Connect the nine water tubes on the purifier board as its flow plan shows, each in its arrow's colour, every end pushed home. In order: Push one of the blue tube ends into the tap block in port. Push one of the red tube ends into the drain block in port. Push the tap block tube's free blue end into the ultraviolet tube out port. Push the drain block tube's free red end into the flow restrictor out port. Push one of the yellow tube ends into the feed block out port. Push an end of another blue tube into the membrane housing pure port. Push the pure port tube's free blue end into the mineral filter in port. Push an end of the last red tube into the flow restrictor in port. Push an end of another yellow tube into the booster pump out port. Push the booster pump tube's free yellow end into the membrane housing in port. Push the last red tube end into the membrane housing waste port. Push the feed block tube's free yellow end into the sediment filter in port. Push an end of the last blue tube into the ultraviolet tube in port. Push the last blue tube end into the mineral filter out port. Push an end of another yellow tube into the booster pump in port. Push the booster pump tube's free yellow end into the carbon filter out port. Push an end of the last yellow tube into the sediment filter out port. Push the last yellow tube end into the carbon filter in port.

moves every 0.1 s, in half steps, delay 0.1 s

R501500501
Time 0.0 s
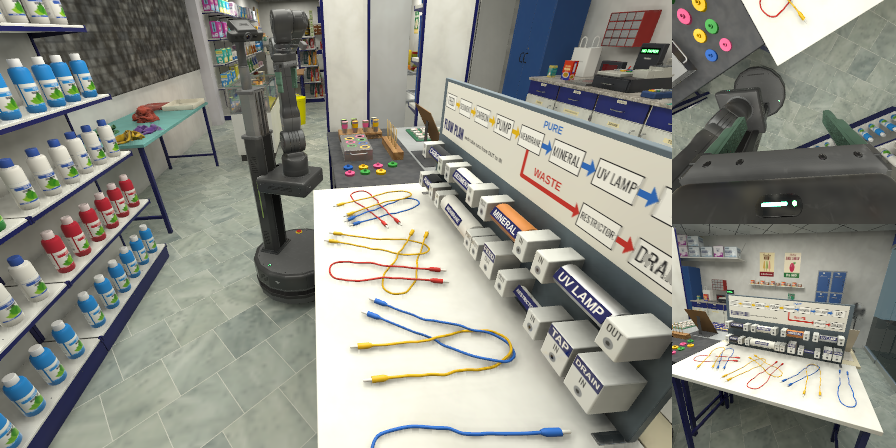C530 R450549599500600500465500406110e434515687

E490504
E466515
E433529
E401542
E382550
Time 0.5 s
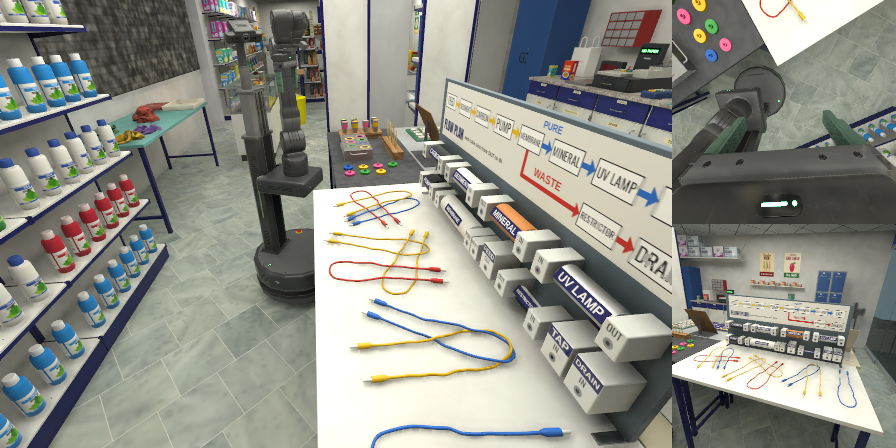C530 R451549599500600500465500406110e434515687

E379552
E393546
E423533
hold
hold
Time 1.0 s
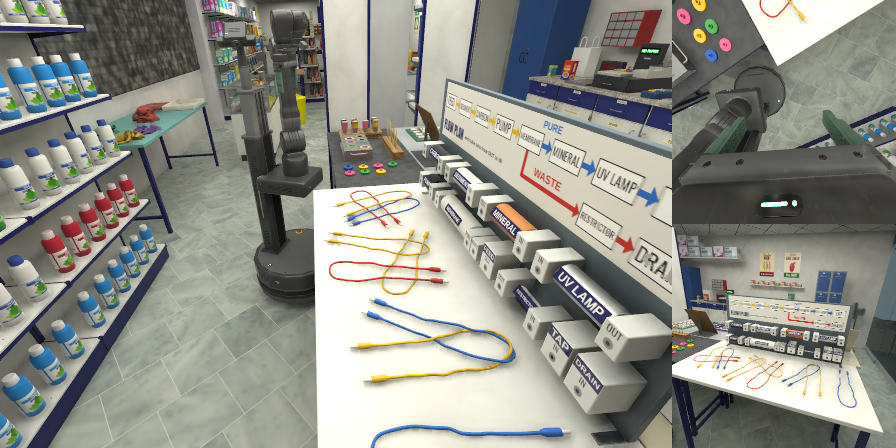C530 R450549599500600500465500406110e434515687

hold
hold
hold
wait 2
B499498501
B497490502
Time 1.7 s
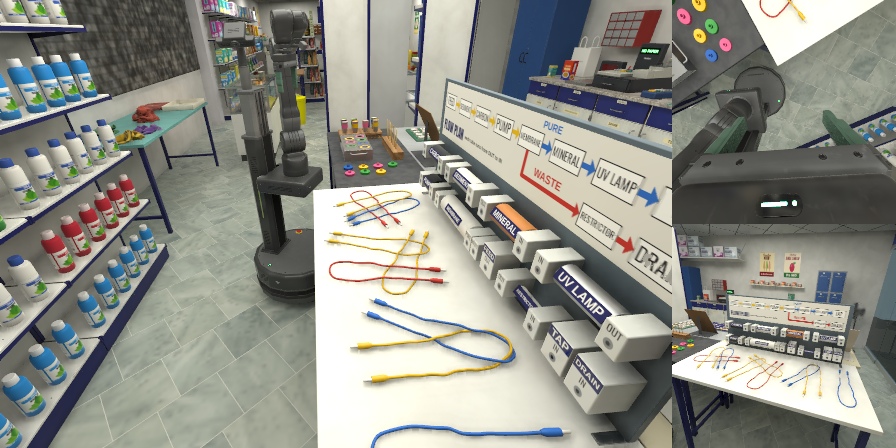C530 R451549599500600500465500406110e434515687

B493479505
B490467507
B487457510
B484449512
B482444513
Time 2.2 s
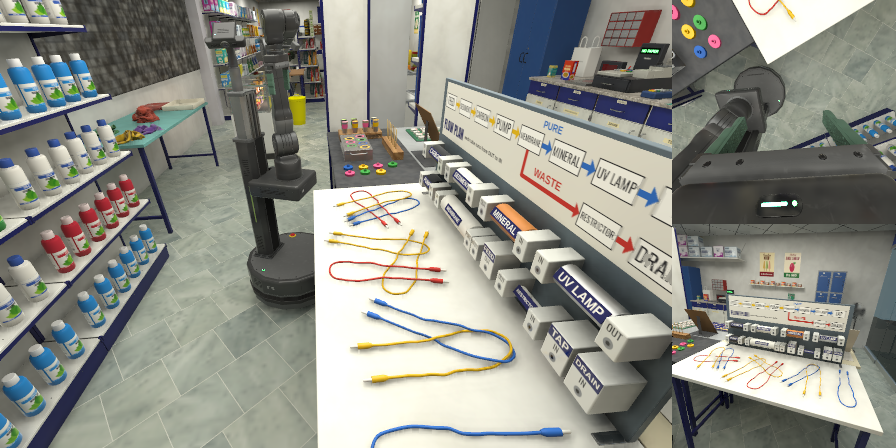C530 R441549584500600500468500405110e422515671

B482441513
B482441514
B482442514
B483446512
B485453511
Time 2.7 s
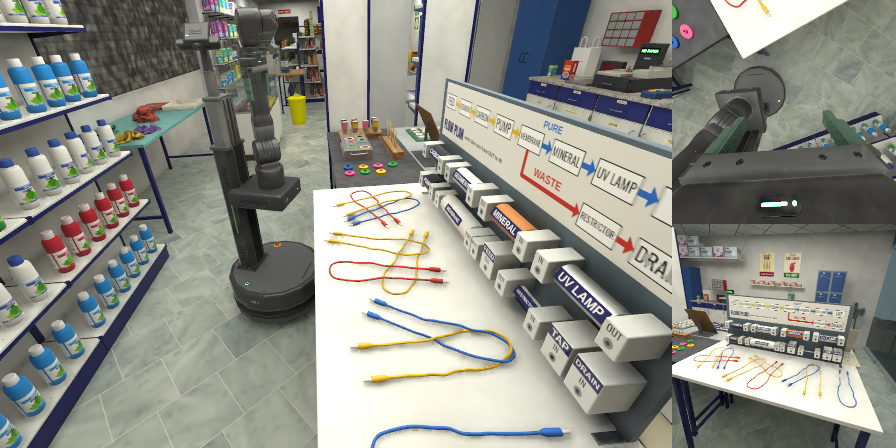C530 R424549556500600500473500404110e402515644

B488462509
B491471507
B495482504
hold
B500496501
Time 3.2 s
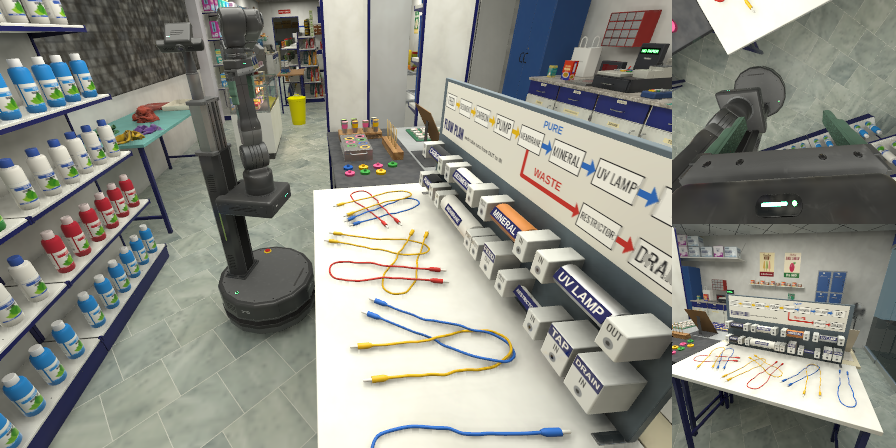C530 R420549547500600500475500403110e394515633

B500492502
B500484504
B501477506
B501471508
R500500498 B501466509
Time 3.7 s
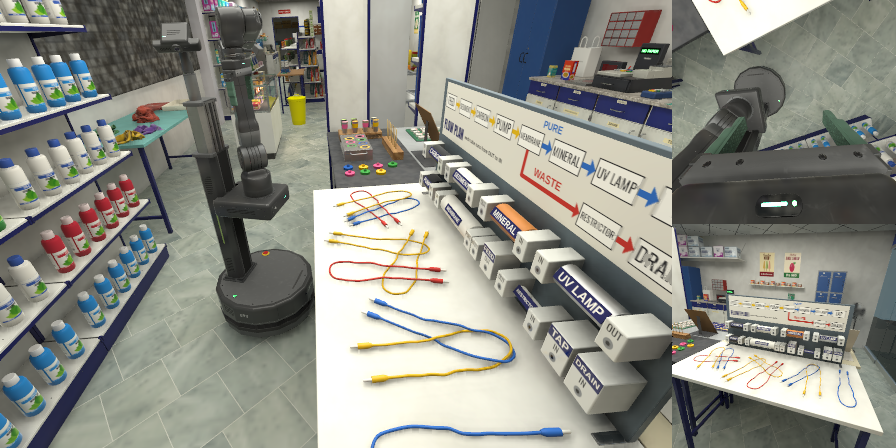C530 R419549538500600500477500403110e392515623

B501461510
B502455511
B502450513
B502446514
B502443515
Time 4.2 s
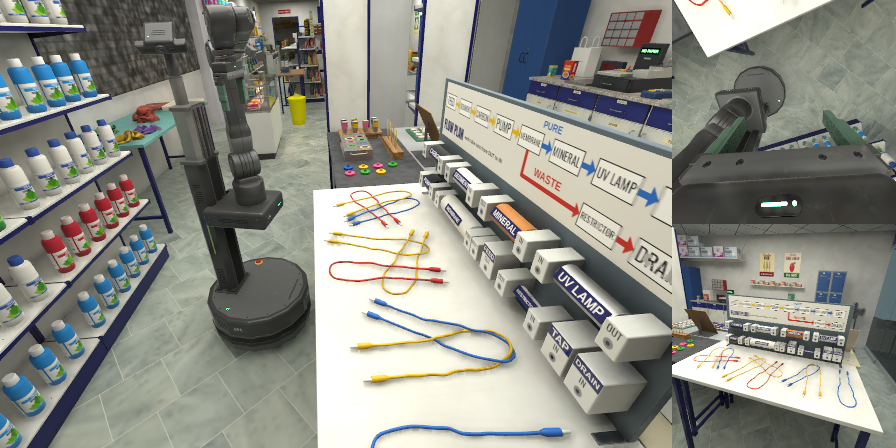C530 R418549515500600500481500402110e387515598

B502439516
B503436517
B503433518
B503431518
B503430518
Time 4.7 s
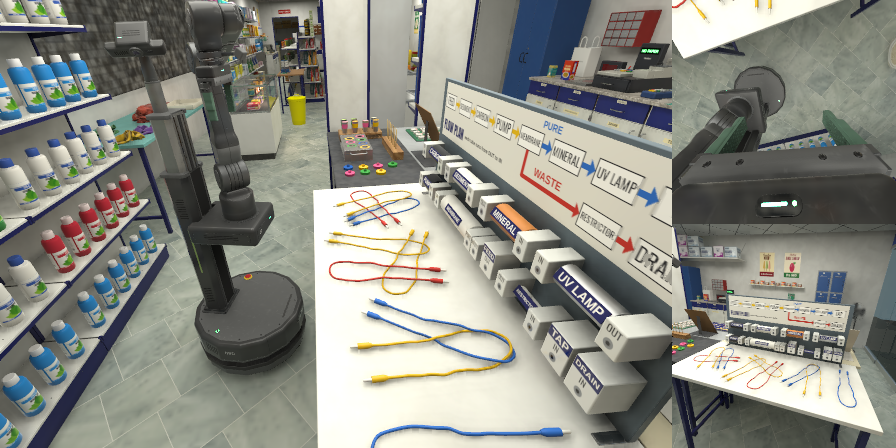C530 R418549482500600500488500401110e382515563

B503429519
B503428519
B503428519
B503429518
B503431518
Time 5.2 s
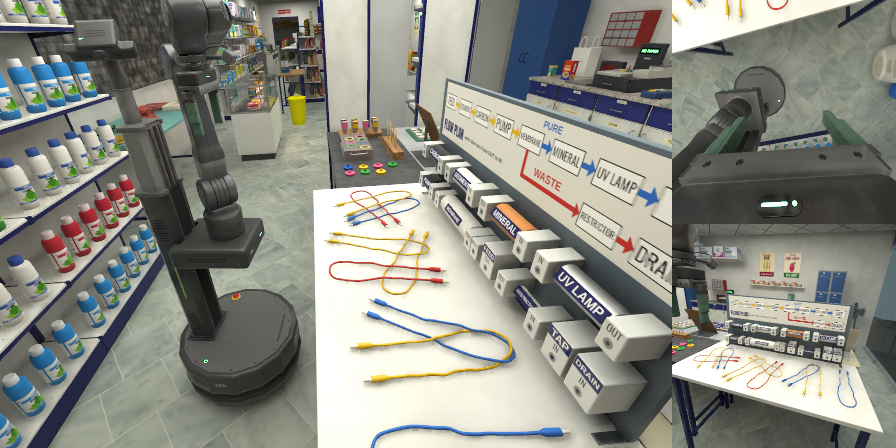C530 R422549442500600500496500400110e380515524

B503433518
B502435517
B502437516
B502440516
B502445515
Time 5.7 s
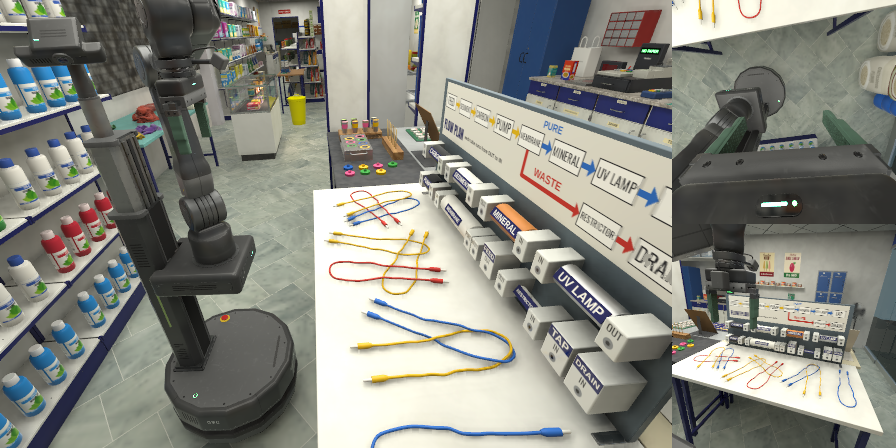C530 R427549410500600500502500400110e379515489

B502449513
B502454512
B502458511
B501464510
B501469508
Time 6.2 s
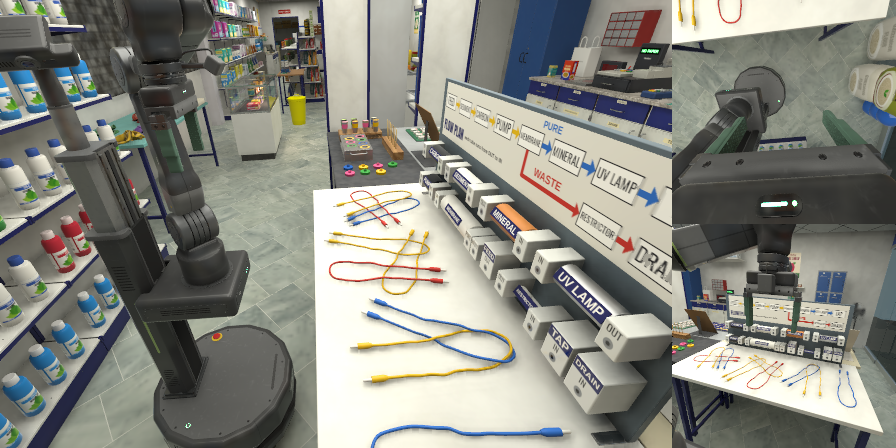C530 R432549390500600500506500400110e381515465

B501475506
B500482505
B500488503
B500494502
hold
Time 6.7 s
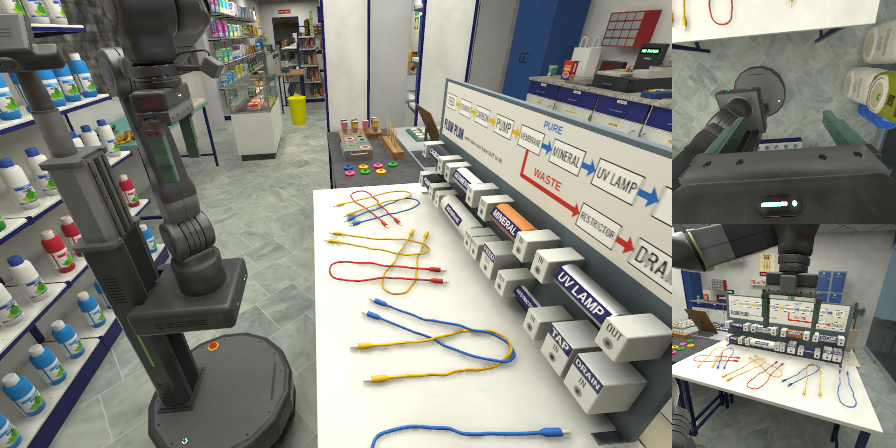C530 R433549383500600500508500400110e381515456

hold
hold
hold
E502500
E517498
E544495
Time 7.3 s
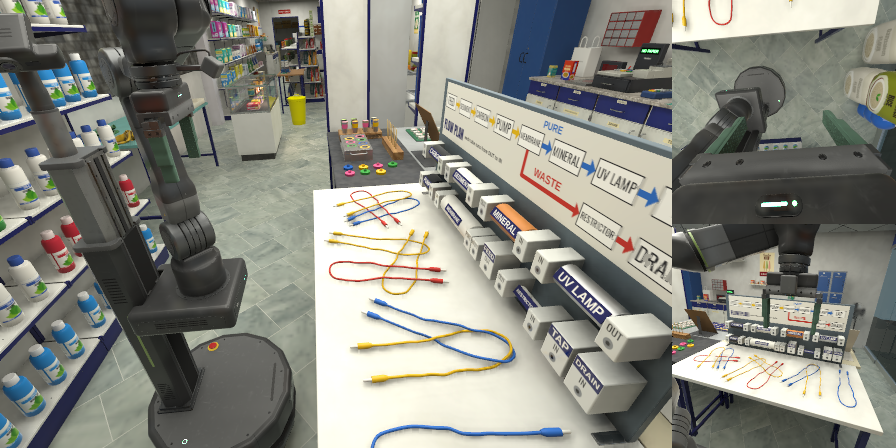C530 R433549383500600500508500400110e381515456

E578491
E609488
E632485
E645483
E647483
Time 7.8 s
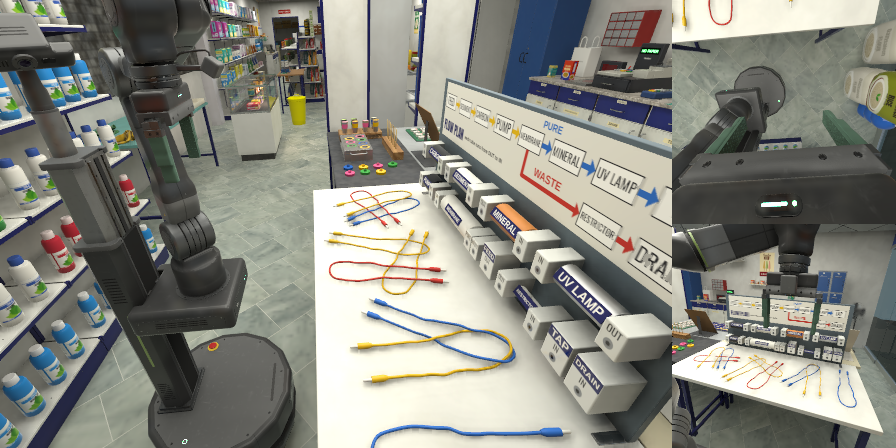C530 R433549383500600500508500400110e381515456

E637484
E616487
E586490
E551494
hold
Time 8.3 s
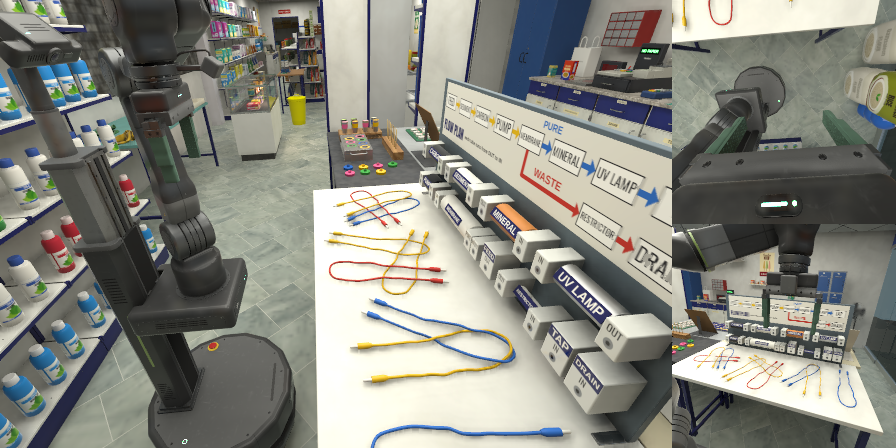C530 R433549383500600500508500400110e381515456

hold
hold
hold
hold
hold
R519502510500500496500
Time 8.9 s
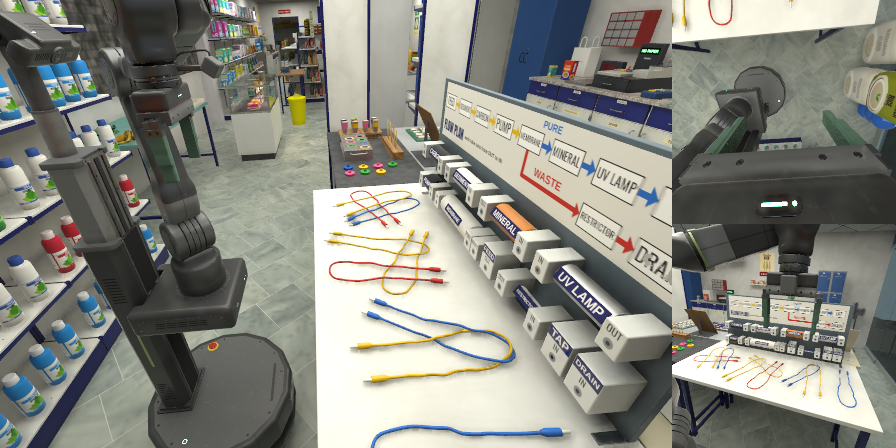C530 R433549383500600500508500400110e381515456

R543506517501500492500
R570510528501500488500
R591514537501500484500
R607516543502500480500
R615518545502500476500
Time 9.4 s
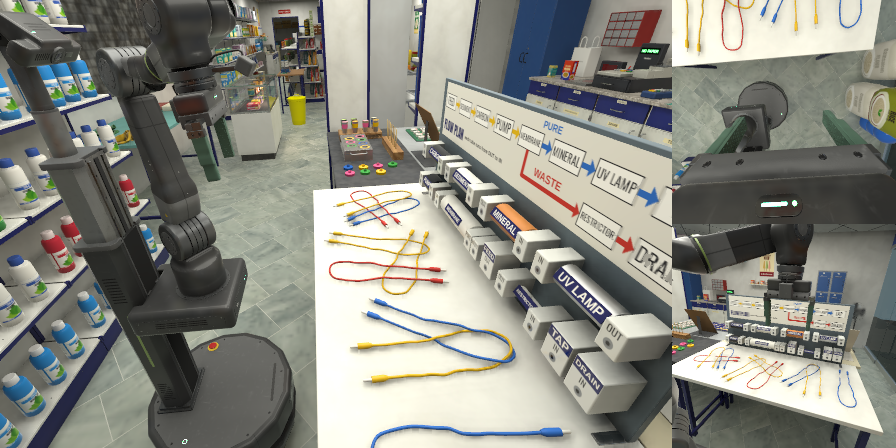C530 R454552391512599501508500400110e382515454

R617518549502500476500
R614518555502500476500
R609518563502500474500
R603520572502500470500
R592520585503500468500
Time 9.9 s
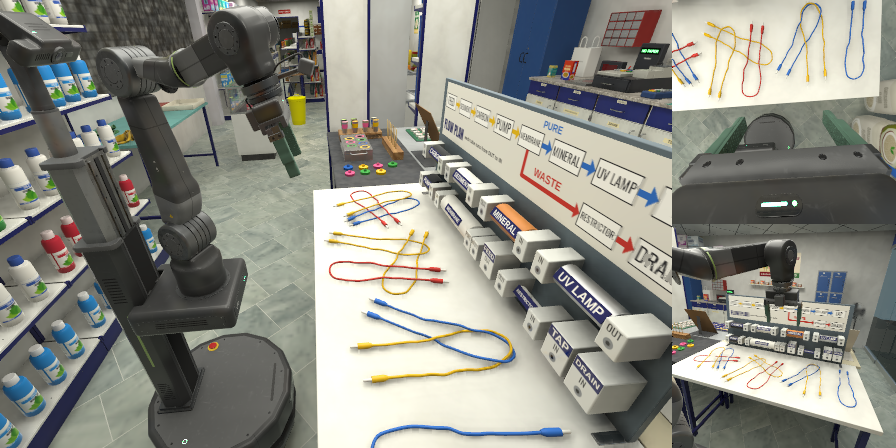C530 R484558407535594502508500400110e384515452

R579520596503500468500
R564522603503500466500
R550522610503500466500
R533520617503498466500
R521518618504498468500
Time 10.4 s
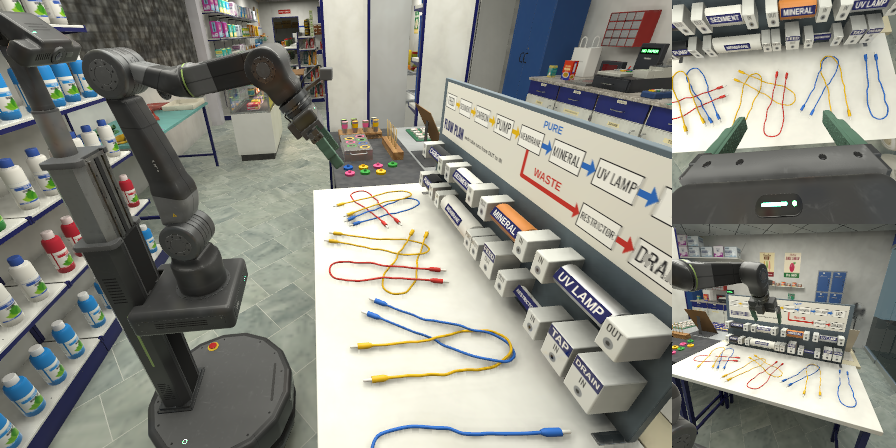C530 R501564436561579504508499400110e374516450

R511518609504500470500
R507516595502500474500
R503510568502498480500
R501506542503498488500
R500502522502500494500
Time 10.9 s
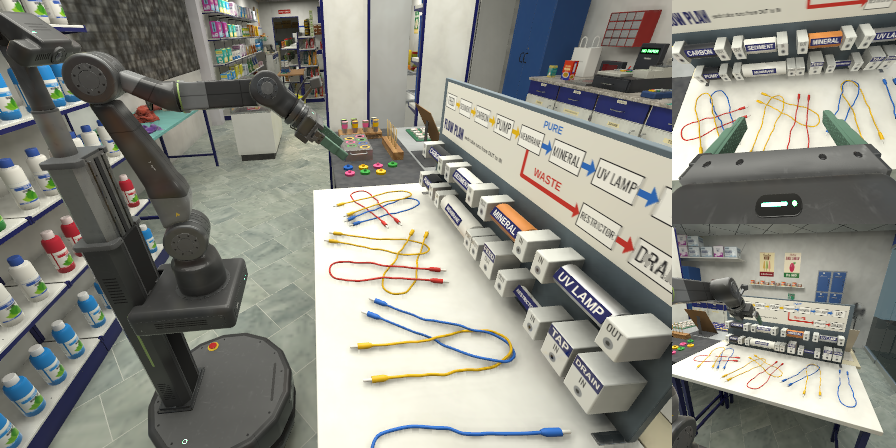C530 R503568458576565506508500400110e368517445

R499502510
R500502504
hold
hold
B504499500
B514496500
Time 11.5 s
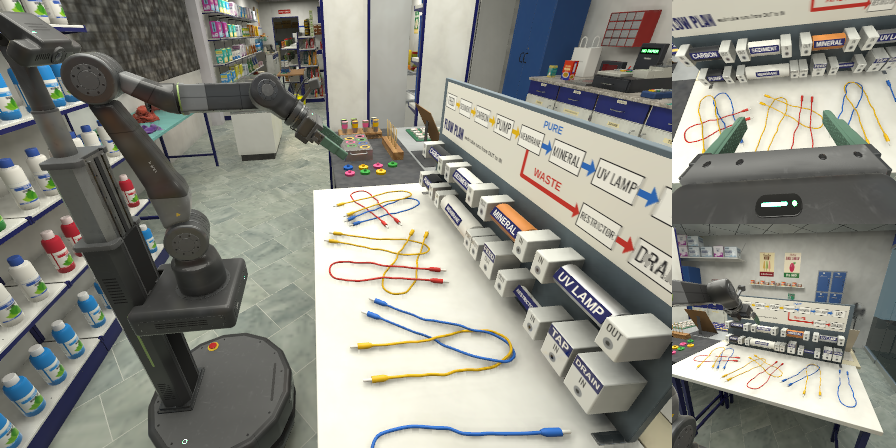C530 R503568460576565506508500400110e368517444

B528492499
R508502499500500500500 B542488498
B550485498
B553484498
B551485498
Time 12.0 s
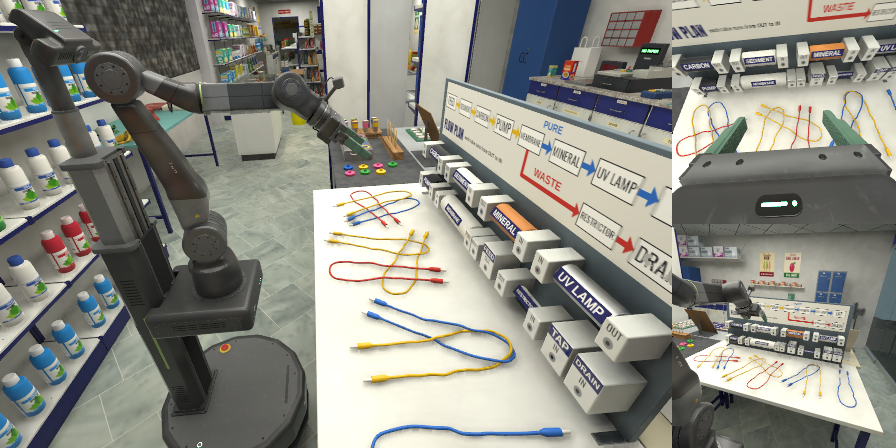C530 R527568454576564505507500400110e391517439

B545487499
B534490499
B519494499
hold
hold
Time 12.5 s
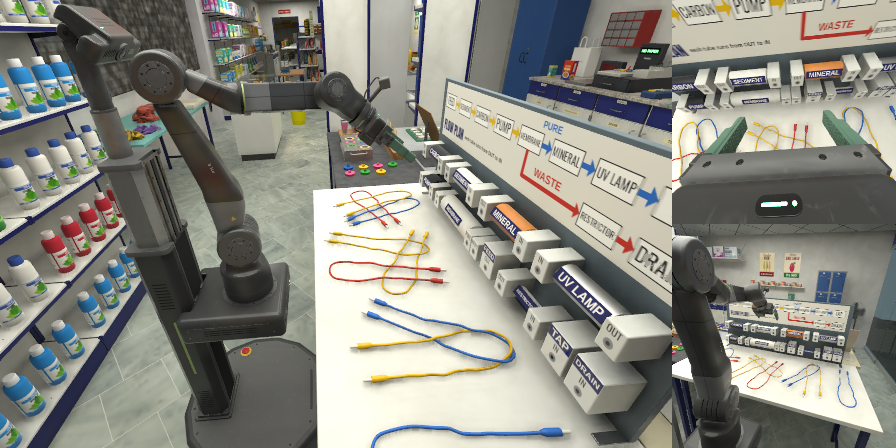C530 R543568450576565505507500400110e407517436

R496500502
hold
hold
hold
hold
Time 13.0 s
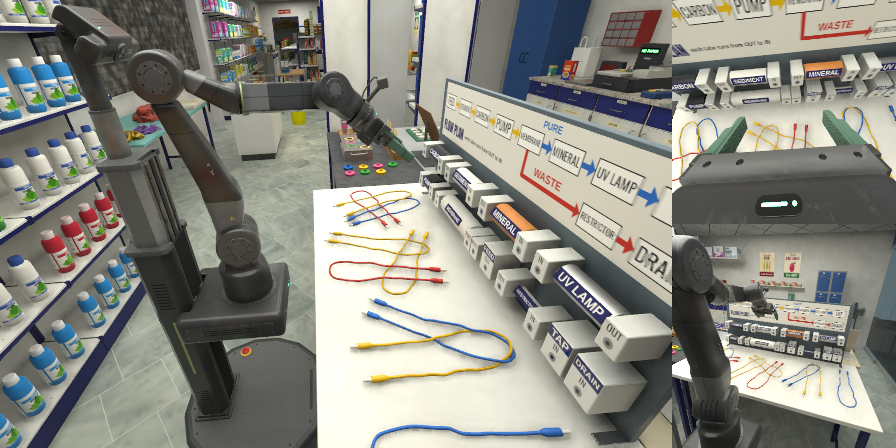C530 R542568450576564505507500400110e407517436

R486512499499500510500
R472528498498500522500
R454546497498500536500
R438562496497500550500
R428568495496500558500
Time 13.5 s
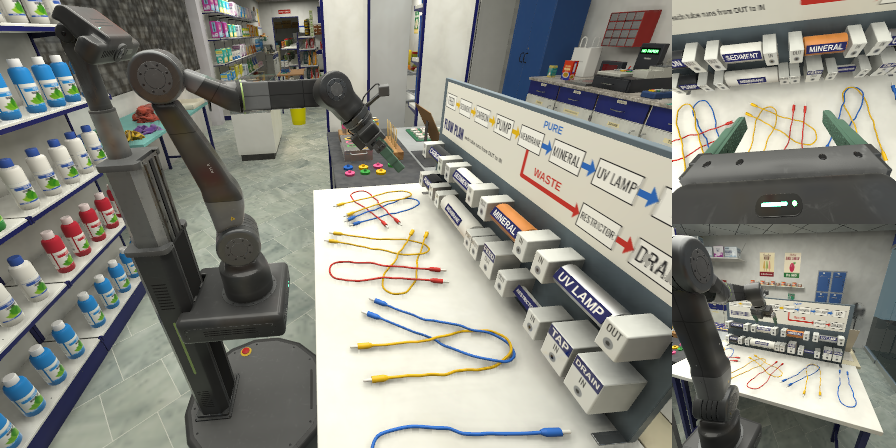C530 R532578449557582504506500400110e408517436

R422570493496500560500
R426564493496500558500
R434556495496500552500
R452540497497500538500
R470524498498500524500
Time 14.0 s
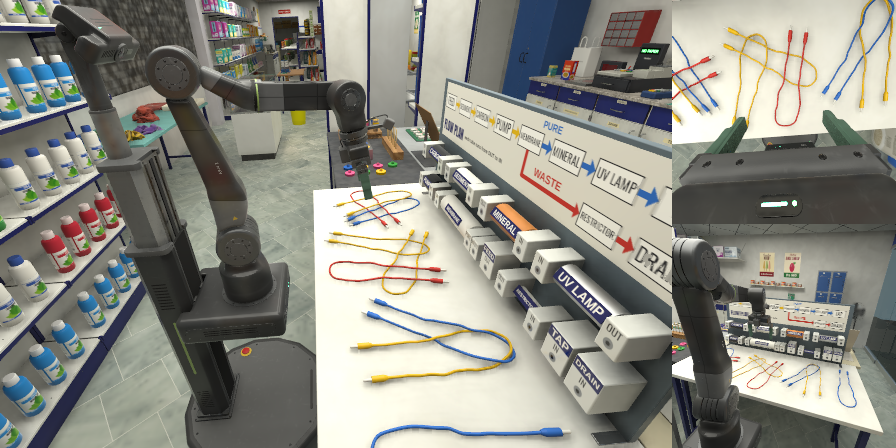C530 R514594448513599501507500400110e416516439

R482512499499500512500
R492506497500500506500
hold
R500500500
hold
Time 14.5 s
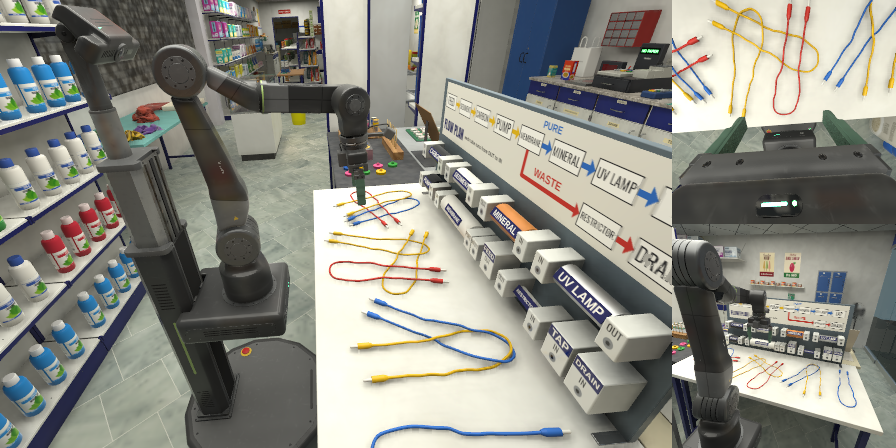C530 R512595448507600501507500400110e418515440

hold
R509506483500500498489
R523514461500500498466
R538522438500502496500
R550530421500502494460
R554534408499502492460
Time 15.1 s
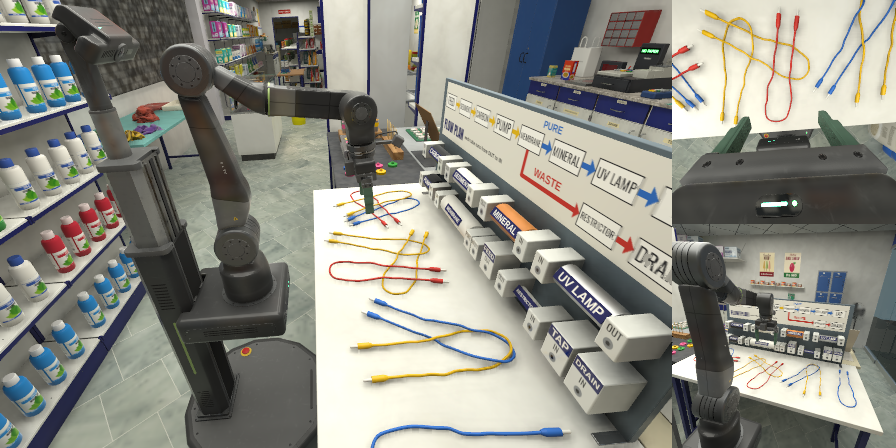C530 R521601432510599501506501400065e425515442

R559536402499502492466
R561536398499502492500
R563536396499504492493
R561536398499504492500
R561536398501502492500
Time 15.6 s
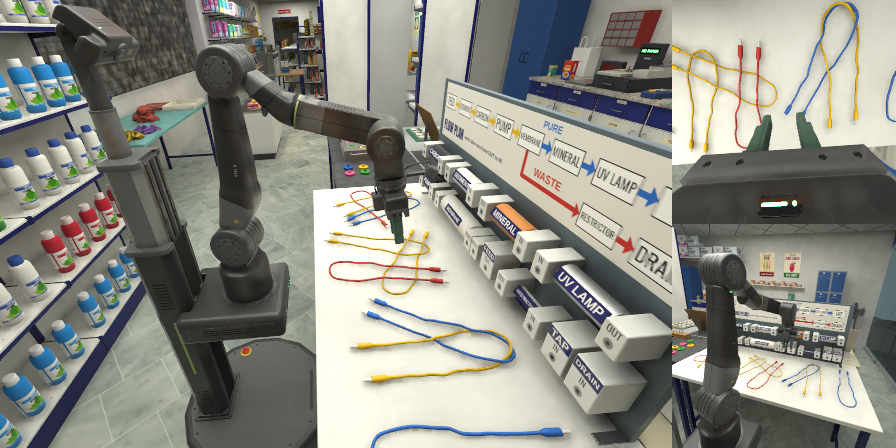C530 R536610407517599501503500400035e447517438

R561536398499502490500
R561536398499504490500
R561534400499504492500
R561536398499502492500
R561536400499502490500
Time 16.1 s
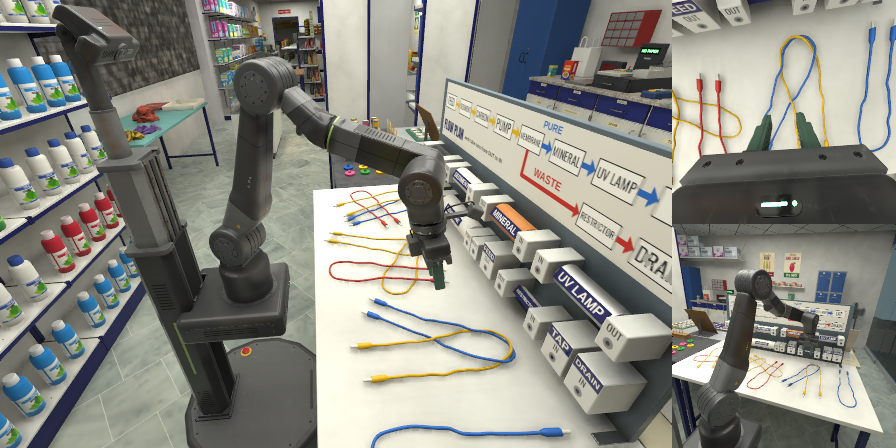C530 R553621379524597501501500400035e468525425

R561534400499502490500
R559534402499504492500
R559534402499504492500
R559532404499502492500
R557532406499502492500
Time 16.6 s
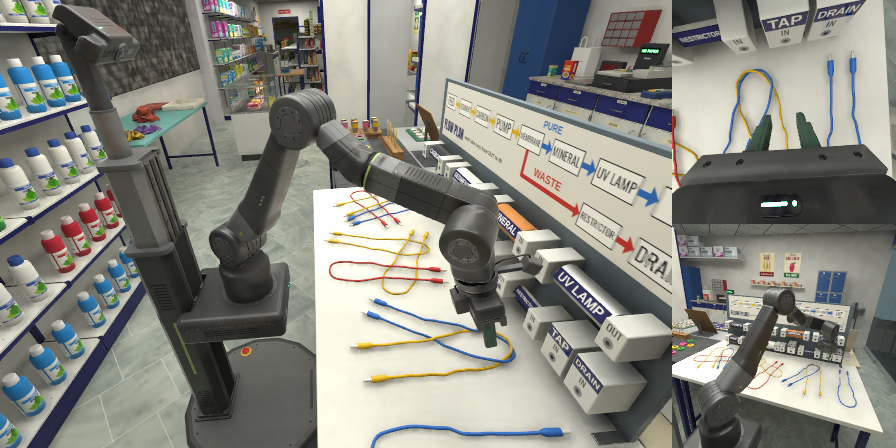C530 R570631351531595500498500400035e486540407

R556532408499502492500
R556532412499502492500
R556536422499502492500
R552538439498502494500
R542530467
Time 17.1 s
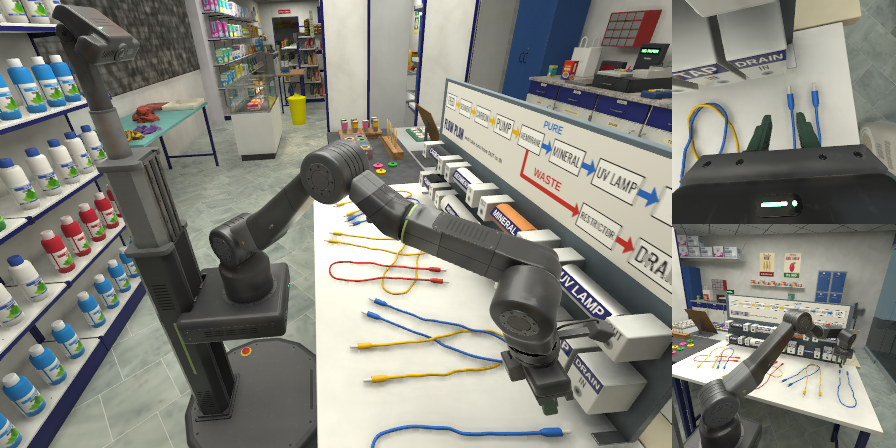C530 R585641328536593499497500400035e500562392

R527522490
R514510499500500498500
R506504500
R502500502
hold
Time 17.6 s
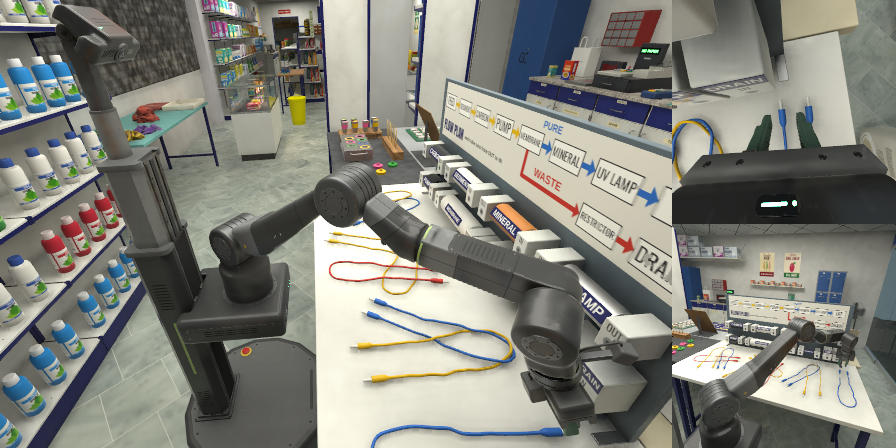C530 R590645326537593499497500400035e503567390

hold
R498498502
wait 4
R496496504
hold
hold
hold
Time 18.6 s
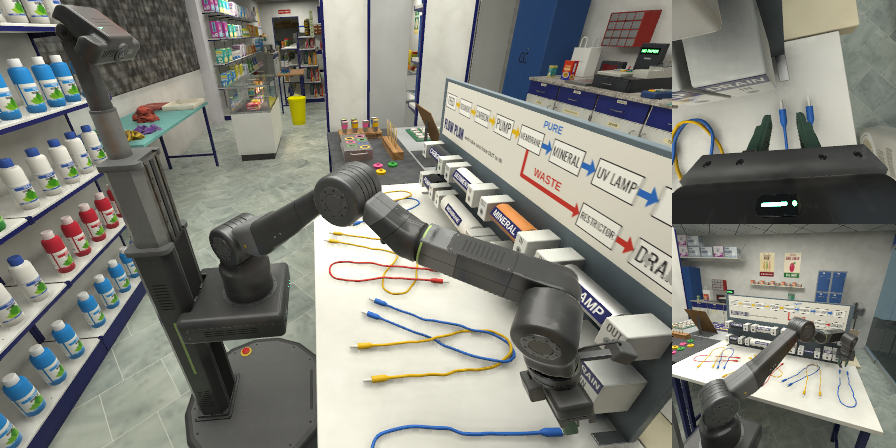C530 R590645326537593499497500400035e503567390

R498516504500498500500
R496536506500496500500
R498552506500496500500
R498554506498496498500
R498544506
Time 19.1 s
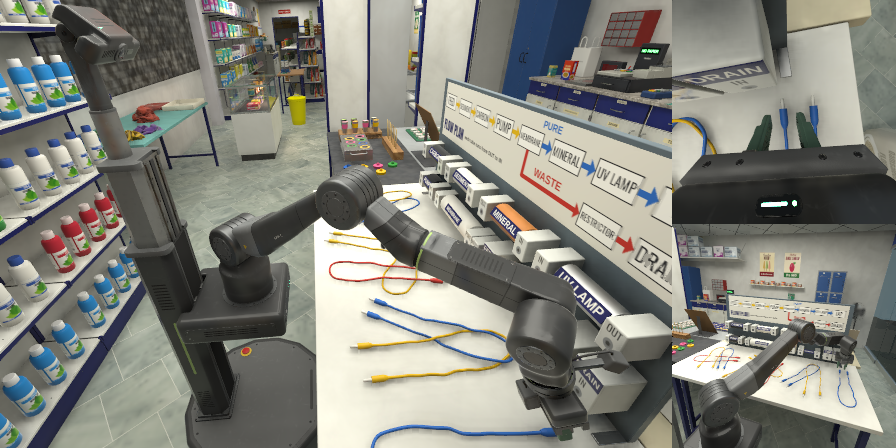C530 R589654327537593500499500400035e504570389

R498528504500498500500
R498514502
R498504500
R498504500500500500465
hold
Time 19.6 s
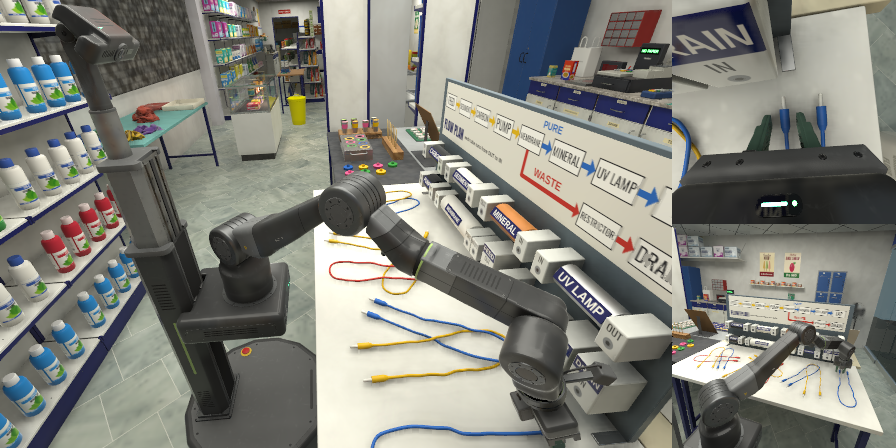C530 R589659327538593500500500400035e505572389

hold
hold
hold
hold
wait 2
R498482502
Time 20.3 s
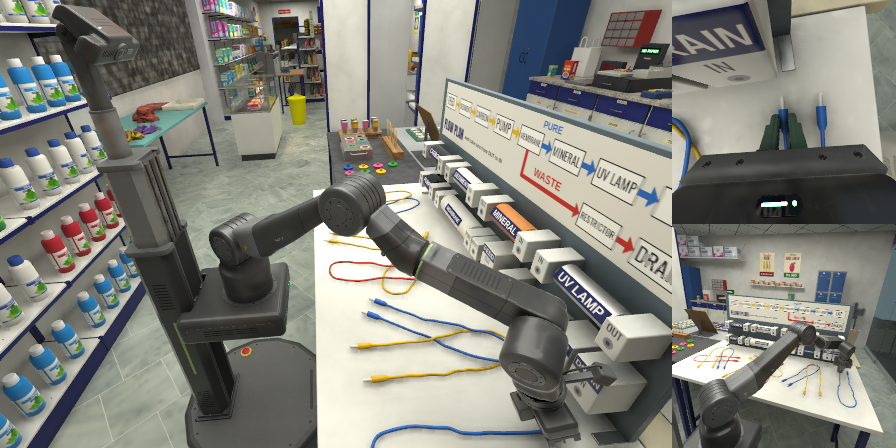C530 R589659327537593500500500400012e505572388

R494458502
R480426503500500504500
R457414507499500512500
R421422511498500522500
R391440513500498530500
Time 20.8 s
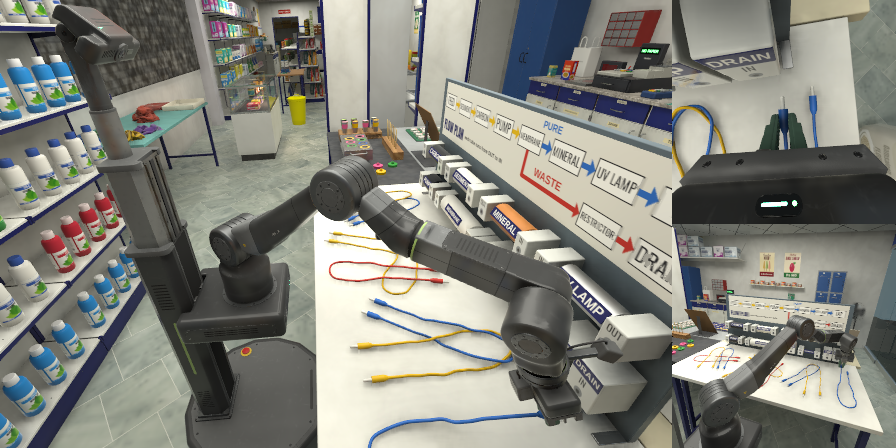C530 R580642328529596500500500400012e499560392

R377450514500498534500
R377454518500498536500
R397464545500496530500
R433476574501496518500
R505494579500496496500
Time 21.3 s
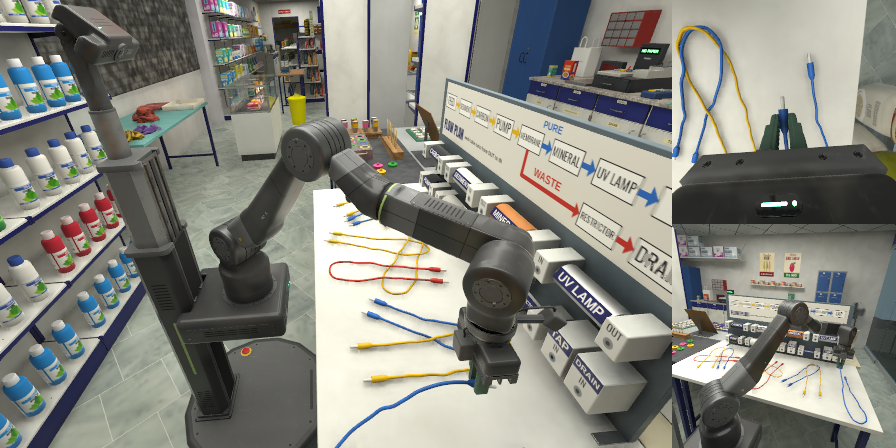C530 R552632341504600500504500400012e487544401

R570512565502496476500
R605524549502496464500
R614522538503498460500
R602522527502498468500
R585526518502498478500
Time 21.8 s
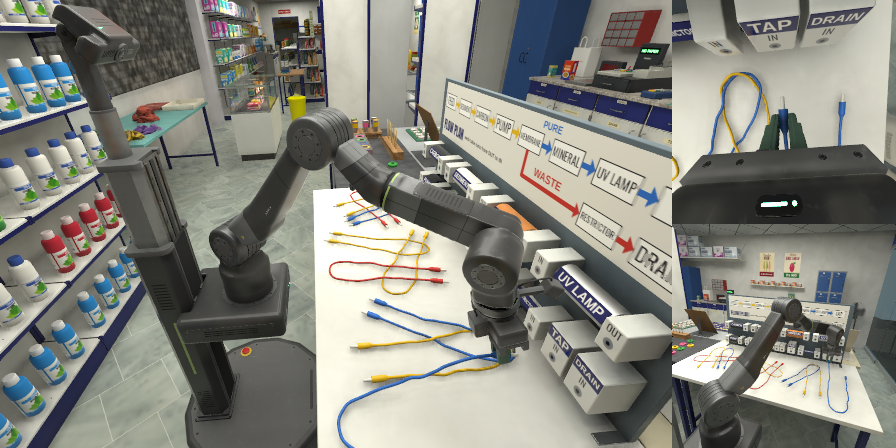C530 R580638351532595502507500400012e493546405

R559522510501500486500
R536516504
R518508501
R508504501
hold
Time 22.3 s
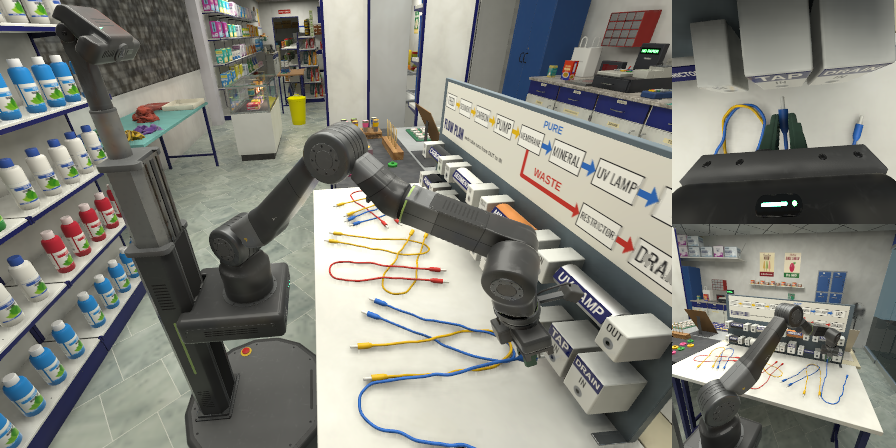C530 R587642352536593503506500400012e498552404

hold
R498498502
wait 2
R506498500
R514498501500500498500
R516498501
R514496503
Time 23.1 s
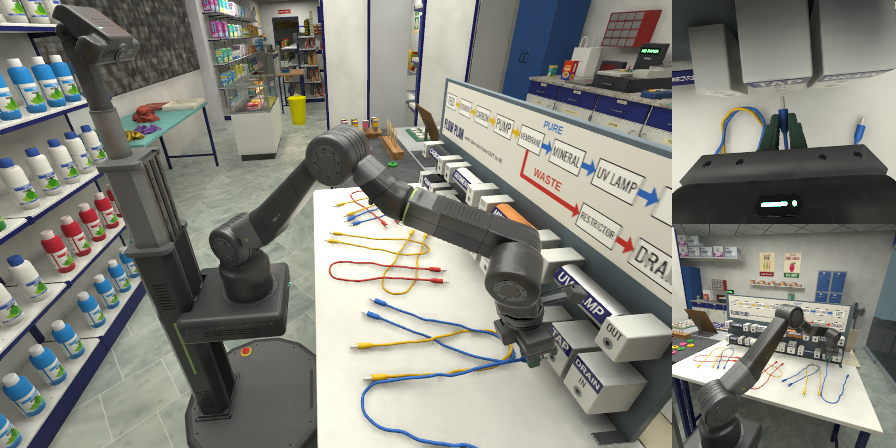C530 R590642352537593503506500400012e500553404

R512498503
R512498503498500502500
R512498503
R516498503500500500500
R520498503
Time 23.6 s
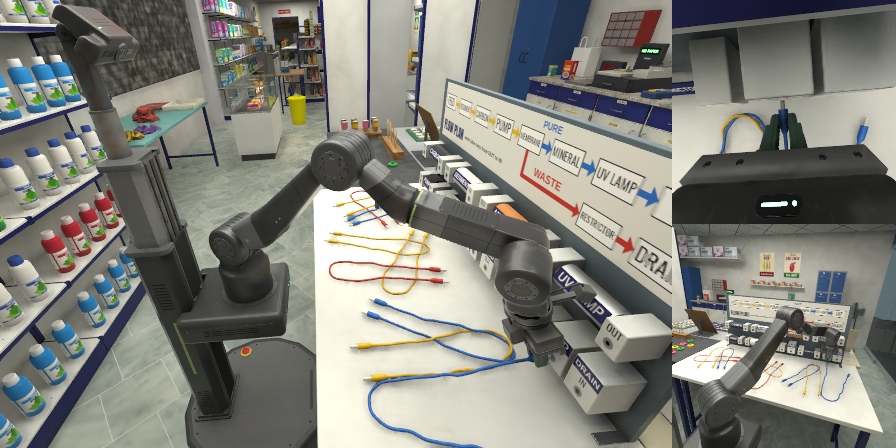C530 R593642352535594503507500400012e502556404

R524498504498500494500
R522500503
R528500504501500492500
R532500504
R536500504499502492500
